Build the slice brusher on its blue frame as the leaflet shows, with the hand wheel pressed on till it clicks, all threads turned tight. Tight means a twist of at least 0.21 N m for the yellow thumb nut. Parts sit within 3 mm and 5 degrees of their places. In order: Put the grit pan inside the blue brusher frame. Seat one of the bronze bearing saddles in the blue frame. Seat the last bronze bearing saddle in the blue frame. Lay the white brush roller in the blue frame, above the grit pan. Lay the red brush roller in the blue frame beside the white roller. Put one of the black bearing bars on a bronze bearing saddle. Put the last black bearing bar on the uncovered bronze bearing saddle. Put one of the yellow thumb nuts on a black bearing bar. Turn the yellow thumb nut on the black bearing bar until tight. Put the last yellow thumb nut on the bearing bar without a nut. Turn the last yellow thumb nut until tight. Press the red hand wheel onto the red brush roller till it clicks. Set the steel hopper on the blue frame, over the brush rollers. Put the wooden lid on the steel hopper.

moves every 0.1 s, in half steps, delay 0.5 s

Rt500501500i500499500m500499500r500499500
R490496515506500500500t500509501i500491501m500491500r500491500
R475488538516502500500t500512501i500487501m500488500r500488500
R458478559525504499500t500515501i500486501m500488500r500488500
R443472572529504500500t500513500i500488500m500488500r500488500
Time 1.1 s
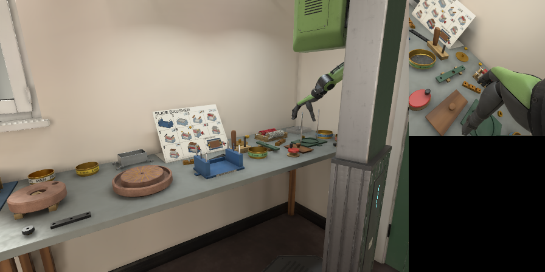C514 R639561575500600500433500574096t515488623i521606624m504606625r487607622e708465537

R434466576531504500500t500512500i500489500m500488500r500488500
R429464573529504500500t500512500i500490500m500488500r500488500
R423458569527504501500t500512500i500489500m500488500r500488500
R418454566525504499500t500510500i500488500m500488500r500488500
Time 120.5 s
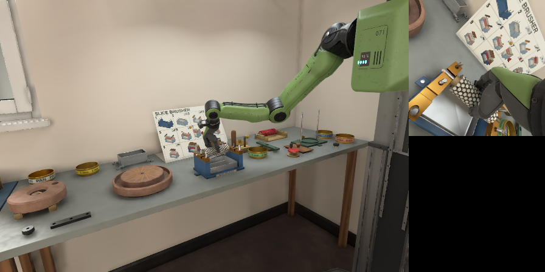C514 R510584520533594498454518587037t514520624i523572626m507573625r490544555e580537505

R500500500m499507500r500497506
Rr500497506
Rr500498506
Ri501500500r500499505
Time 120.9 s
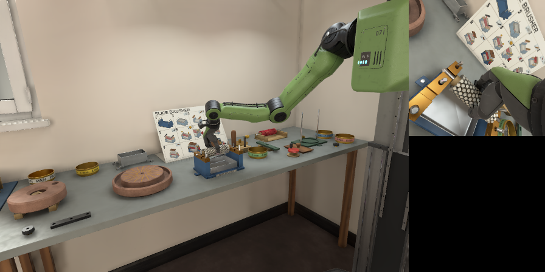C514 R510584520533594498454518587042t515518624i523575626m508575626r490544555e580537505

hold
Rr500500502
R500498500
hold
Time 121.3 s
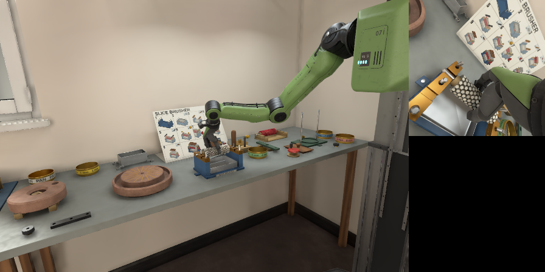C514 R510584520533594498454518587056t515511624i523582626m507583626r490541561e580537505

R498490499
R493474498
R487454499
R485434500502498499500
R486420508504498499500
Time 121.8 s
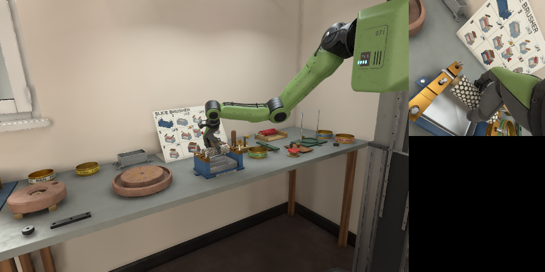C514 R510584520533594498454518587056t515511624i524582626m507583626r490540566e580537505

R493412519507496502500
R499420534514490505500
R503436551519482509500
R504454559523478510500
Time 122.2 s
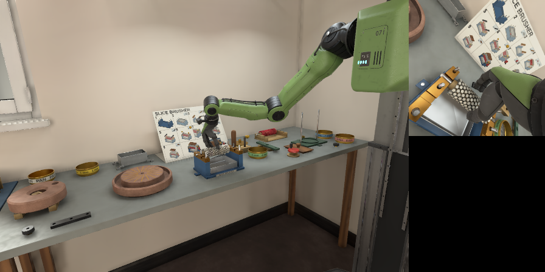C514 R508575520533594498454518587056t515511624i524582626m507583626r490540566e577534505

R501462556523476508500
R499466544521478507500
R500470531518482505500
R501480518512488505500
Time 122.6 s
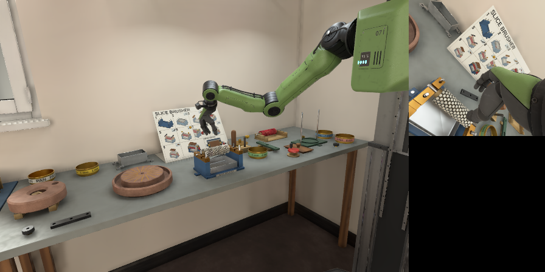C514 R507559526530595509447509585056t515511624i524582626m507583626r490540566e577530512

hold
hold
hold
hold
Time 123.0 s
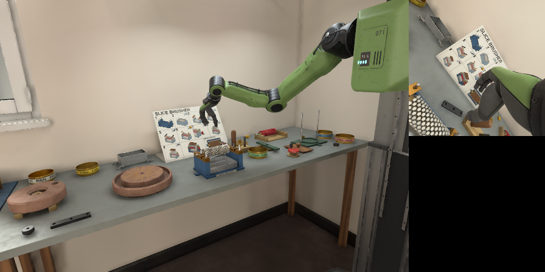C514 R507553536522594525436495576056t515511624i524582626m507583626r490540566e582528519

B500500499
B503500493
B508500480
R499500502 B514500465
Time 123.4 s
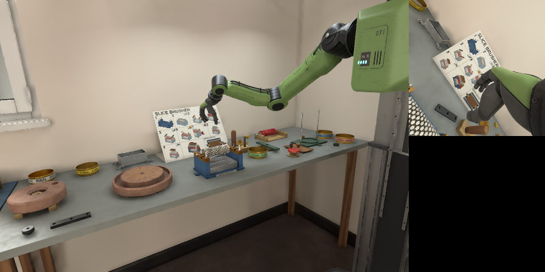C514 R507551538520593530433491574056t515511624i524582626m507583626r490540566e584526522

B519499452
B524499441
R501500502500500500500 B528498433
B530498427
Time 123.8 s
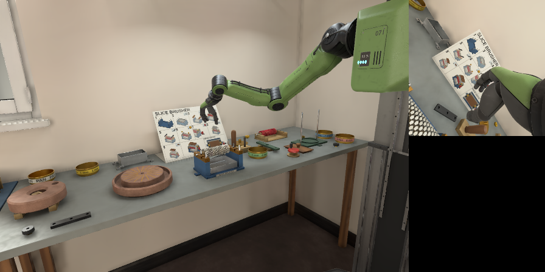C514 R508551539520593529434491575056t515511624i524582626m507583626r490540566e584526522

B530498424
B530498425
R502500499 B529498428
B527498434
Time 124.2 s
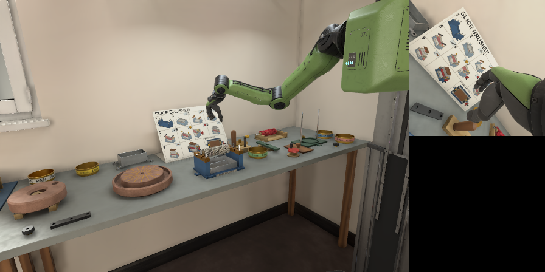C514 R517551558524593526446491584056t515511624i524582626m507583626r490540566e589526529

B523499443
B518499454
R501498498 B513499467
R501498498 B507500481
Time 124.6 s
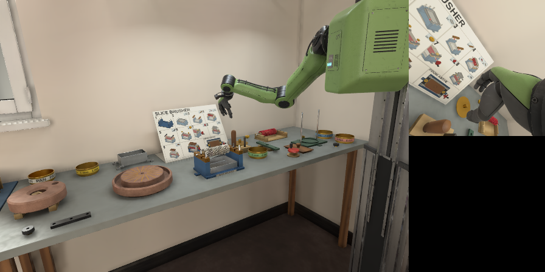C514 R535551583530593520465491593056t515511624i524582626m507583626r490540566e599526538

B505500490
R499498498 B511499482
B523499464
B536498448
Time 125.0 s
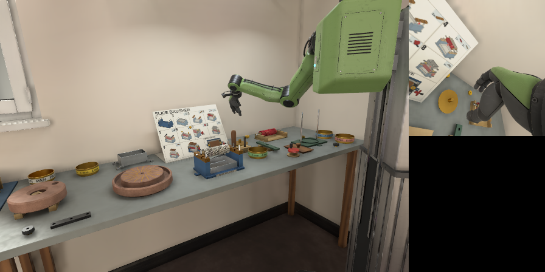C514 R551551597532593515480491598056t515511624i524582626m507583626r490540566e608526544

R495504505 B544497440
R497504503499500498500 B547497435
B545497437
B539498445
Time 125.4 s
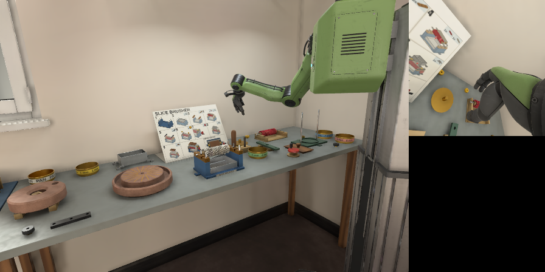C514 R558550603533593513487491599056t515511624i524582626m507583626r490540566e612526547

B529499458
B517499476
hold
R499496496
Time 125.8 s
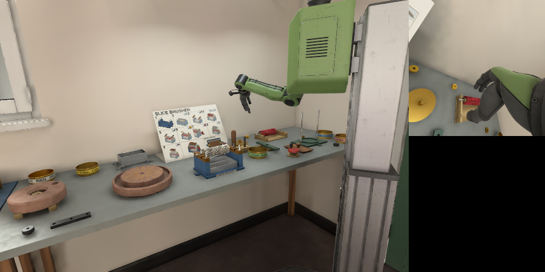C514 R572551619536593506505491599056t515511624i524582626m507583626r490540566e615526553

hold
R500498500500500500500
hold
hold
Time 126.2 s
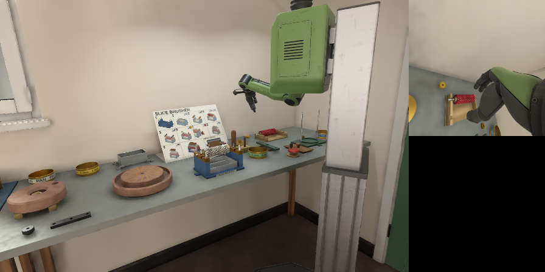C514 R579551626536593503513491599056t515511624i524582626m507583626r490540566e617526556

R499500498
hold
hold
hold
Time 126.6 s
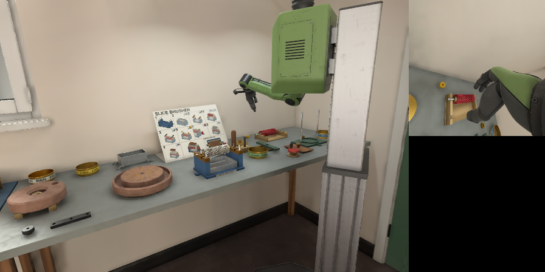C514 R580551625536593504513491599056t515511624i524582626m507583626r490540566e617526556

R513514519508496500500i500501500
R530530542516490500500
R550544561523484500500
R560552569527476501500
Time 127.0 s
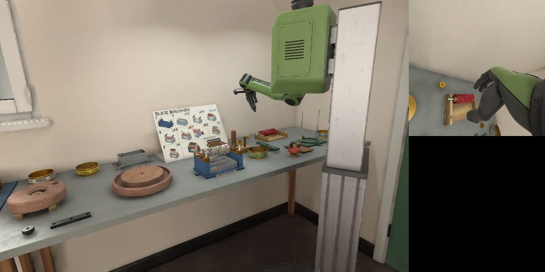C514 R580551625536593503513491599056t515511624i524582626m507583626r490540566e617526556

R567558571530464502500
R572560565528454505500
R571558549519446509500
R566556530509442510500
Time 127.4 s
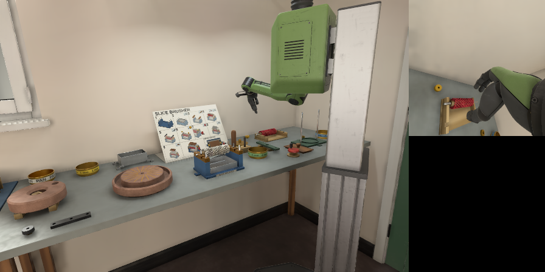C514 R584555631536593512509484598057t515511624i524583626m507583626r490540566e621526555

R553558511498448509500
R543558497494460508500
R523554494495476505500
R509544495
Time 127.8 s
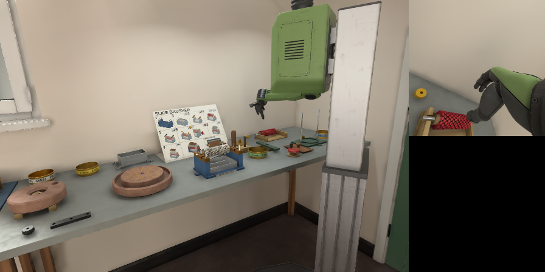C514 R598567646527589538484466593057t515511624i524583626m507583626r490540566e638519553

R499528498
R498512501
hold
hold
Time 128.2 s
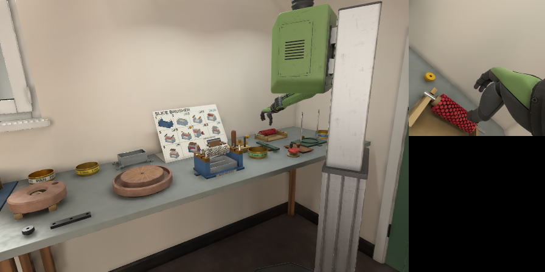C514 R608580647508590543456464582057t515511624i524583626m507583626r490540566e649512551

hold
R503516503
R504532507
R503542510
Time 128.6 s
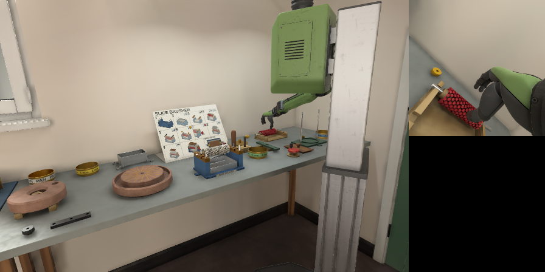C514 R608584647507590543455464582057t515511624i524583626m507583626r490540566e647516549

R501540510502500499500
R500536508
R500530506
R499524504502500501500
R499518504
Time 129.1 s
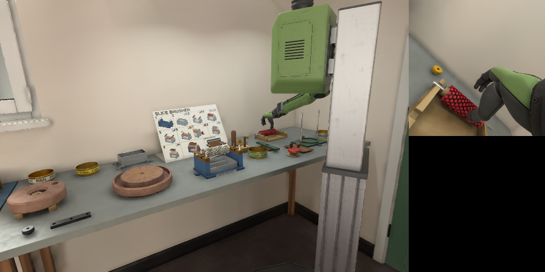C514 R608587648507590543455464582057t515511624i524583626m507583626r490540566e645519549

R499510502
hold
hold
hold
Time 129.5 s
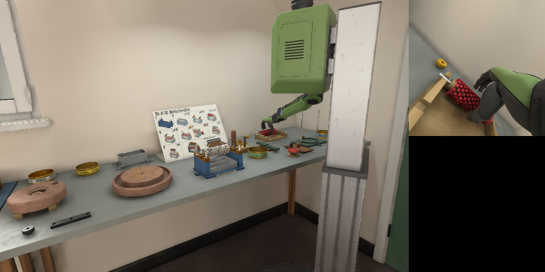C514 R609595650507589544455463582057t515511624i524583626m507583626r490540566e638526548

Rt500505500i500496500m500494500
hold
Rt500505500i500496500m500494500
Rt500504500i500494500m500494500
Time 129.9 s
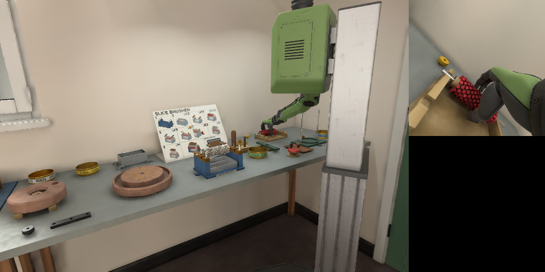C514 R608597650507589545455462581057t515511624i524583626m507583626r490540566e634527548

Rt500504500i500494500m500494500
Rt500504500i500493500m500494500
Rt500499500i500493500m500499500
Ri500493499
Rt501506499i499497499m500496499
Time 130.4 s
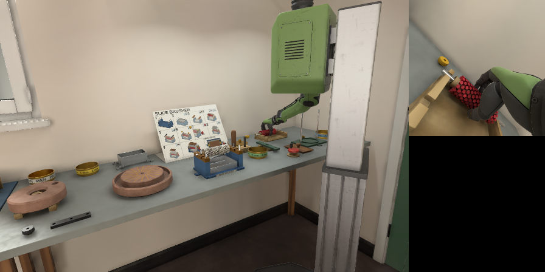C514 R608597650507589545456462581048t515515624i524579626m507577626r490540566e634527548

Rt501515497i499494498m500492497r500501498
Rt502522496i499491498m499490497r500500497
Rt502522496i499490498m499490497r500500497
Rm499489497r500500497
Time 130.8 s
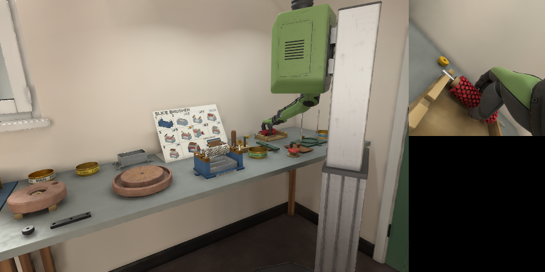C514 R608597650506589545455462581041t515516625i524571626m507572626r490540566e634527548

Ri499489497r500500497
Rr500500497
Rr500501497
hold
R500490500r500501497
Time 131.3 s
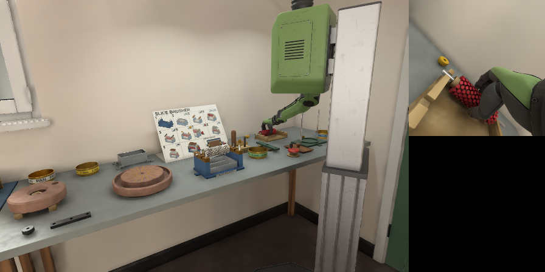C514 R608597650507589545455462581037t515519624i524571626m506571625r490540563e634527548

R502474501
R501450498499500498500
R499428490t501522495i498490498m500490497r500501499
R489414482498500499500
R476408480498498501500
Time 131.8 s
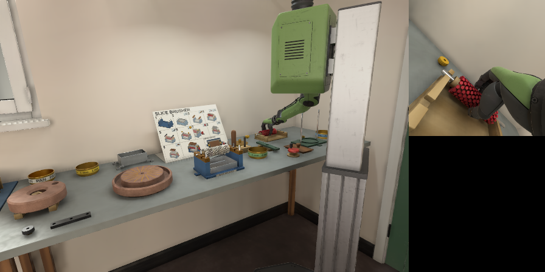C514 R608597650507589545456462581037t515518625i524570625m506571626r490541558e635527548

R454414475500496500500
R433426468502494499500
R421438459501492498500
R419444454503492497500
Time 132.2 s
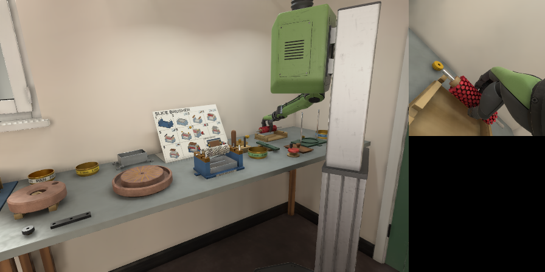C514 R609589650507589544455463582037t515518625i524570625m506570626r490542556e642521549

R421446447504492499500
R426448441504492499500
R430450434504492499500
R435450429504492499500
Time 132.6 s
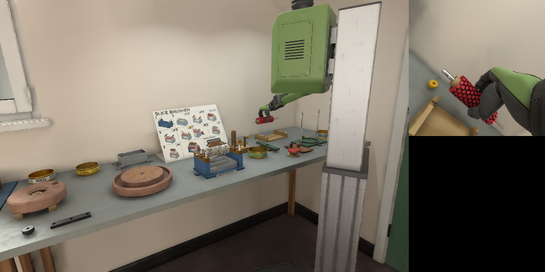C514 R600572645507589544453464581037t515518625i523570625m506570626r490543556e651505553

R440450423503490497500t500522495r500501500
R447452419503490497500
R454454415501492498500
R461454411502492499500
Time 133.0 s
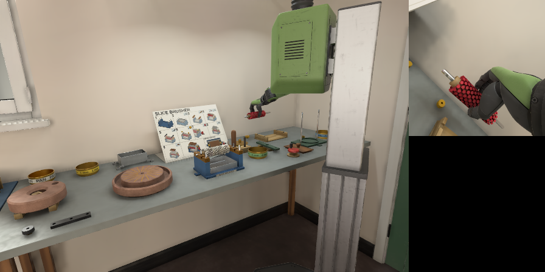C514 R582559633505588547448462576037t515518625i523570625m506570626r490543556e651496557

R467454409501492498500
R475456409503492497500
R481462416503492497500
R489468428502494499500
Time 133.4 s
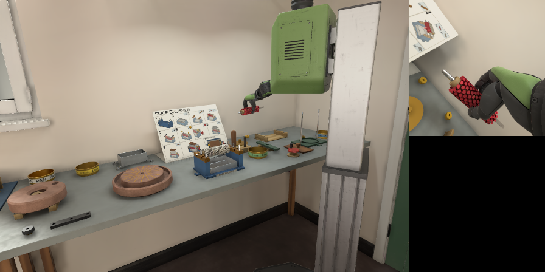C514 R569549618504587550443461572037t515518625i523570625m506571626r490543556e650490560

R497478451500496500500
R500490477
hold
hold
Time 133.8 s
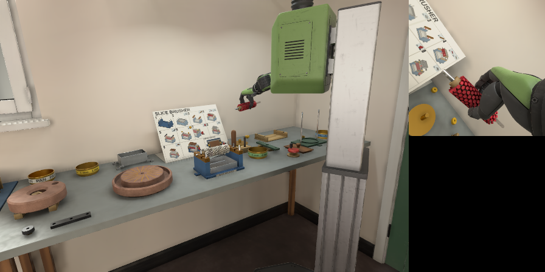C514 R563541602502586551438461568037t514518625i523570625m506571626r490544556e649485562

hold
B500500502
R499498498 B500500507
B500500516
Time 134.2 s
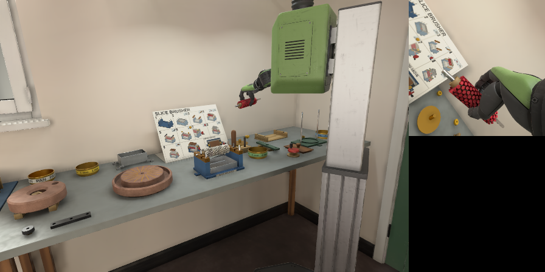C514 R562536591501585552436461566037t514518625i523570625m506571626r490544556e648483562

B500500525
R498500499 B500500533
B500500541
B500500548
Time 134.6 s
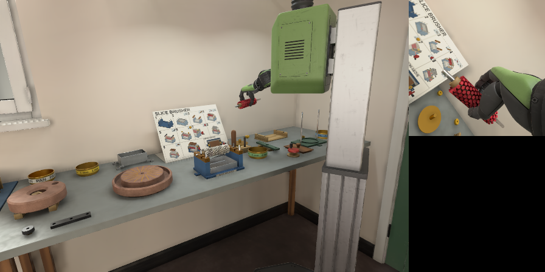C514 R562536591501585552436461566037t514518625i523570625m506571626r490544556e647483563

R498498499502498499500 B500500555
B500500561
B501500568
R499500498500500500500 B501500573
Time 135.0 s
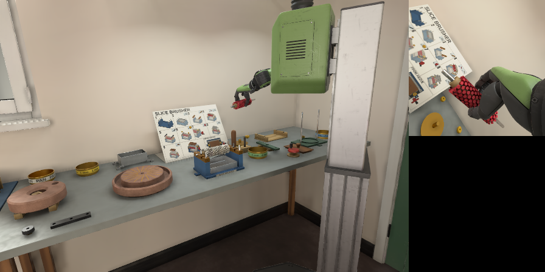C514 R553536589498585552432461562037t514518625i523570625m506571626r490544556e640483566

B501500577
B500500581
Ri500491498m500490496 B501500584
B501500586
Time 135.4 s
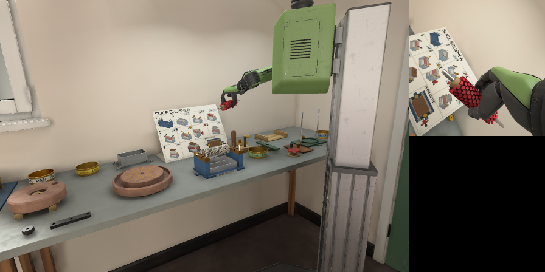C514 R531536581490585551423461550037t514518625i523570625m506571626r490544556e623485571

B501500587
B501500588
R501498498 B501500587
B501500586
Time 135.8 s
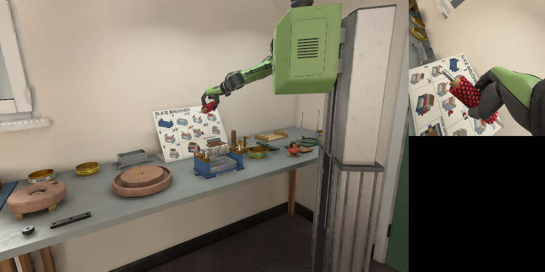C514 R500536562477585547413461529037t514518625i523570625m506571626r490544556e587486574

B501500584
B501500580
B501499577
B501499572
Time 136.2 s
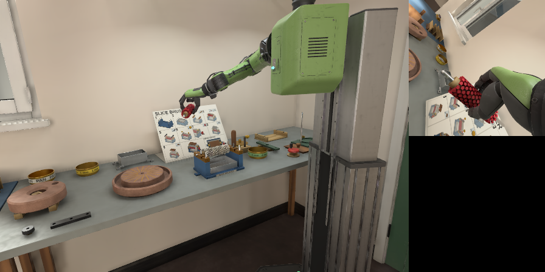C514 R477536539468585541409461510037t514518624i525570625m507571625r490544556e563486571

B501499567
B500499561
B500499554
B501499547
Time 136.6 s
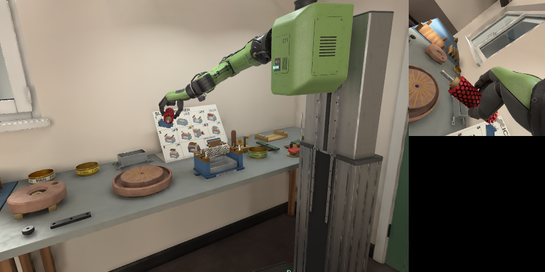C514 R458536508459585532409461488037t514518624i525570625m507571625r490544556e534486561

R502498501 B501499539
B501499532
B501499524
R502498501 B501499516
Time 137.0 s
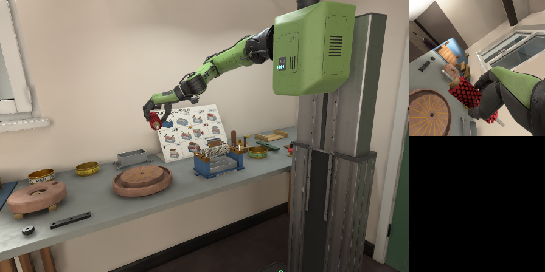C514 R448536478453585522414461468037t514518624i525570625m507571625r490544556e509486544

hold
R502498501500500500500 B503499501
B508499499
B515499501
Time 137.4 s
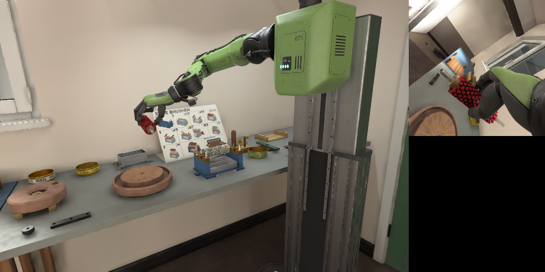C514 R445536464451585518417461460037t514518624i525570625m507571625r490544556e501484537

Rt502522495i498491498 B522499504
B528500507
B534500510
B540500511
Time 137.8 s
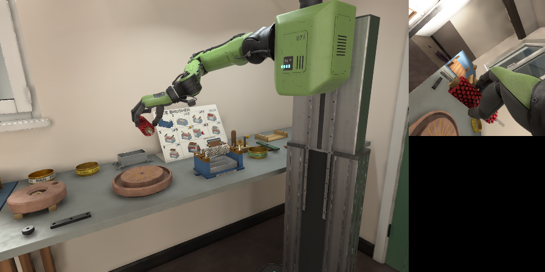C514 R445536460451585516418461458037t514518624i525570625m507571625r490544556e497482534

B546501510
B551501510
B555502509
B560502507
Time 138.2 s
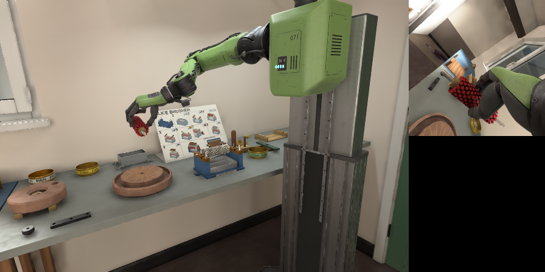C514 R439536457451585517418461459037t515518625i524570625m507571625r490544556e492482530

B564502506
B568502504
B570502503
B573502502
